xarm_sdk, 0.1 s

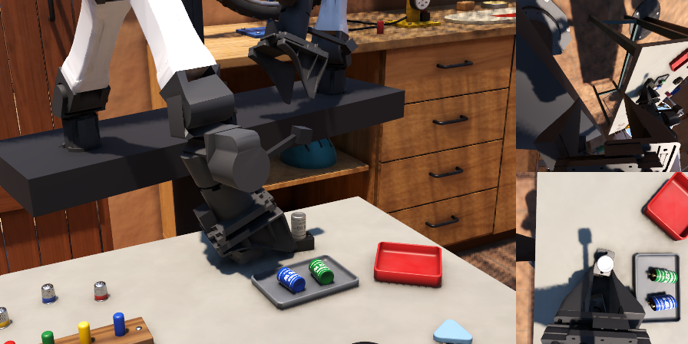R 481 -180 16, 11 39 -91, 96 -27 0, 28. L 221 68 137, 26 -46 -85, 95 -6 32, 75. Camera 1123 -700 428, -75 56 -35, 60 80 -3
right.set_servo_cartesian([480.9, -179.7, 15.8, -179.7, -24.0, 74.3])
right.set_gripper_position(313)
left.set_servo_cartesian([220.5, 68.3, 137.5, 159.7, 24.8, 77.7])
left.set_gripper_position(850)

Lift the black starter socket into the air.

right.set_servo_cartesian([474.3, -179.8, 17.5, -177.4, -23.3, 73.6])
right.set_gripper_position(199)
left.set_servo_cartesian([227.9, 62.5, 138.1, 162.5, 26.9, 79.2])
